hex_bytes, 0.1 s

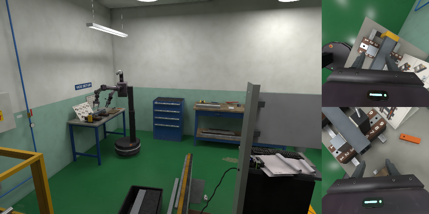R -1100 892 3456, -39 86 -32, -62 0 78, 60. L -1152 804 3036, -9 96 -26, -98 -13 -12, 60. Base. Camera 1052, 0 25 97, 100 0 0

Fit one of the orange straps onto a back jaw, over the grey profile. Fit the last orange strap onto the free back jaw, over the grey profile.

7638C98197B88008887497F48118418817F26A774C800800800
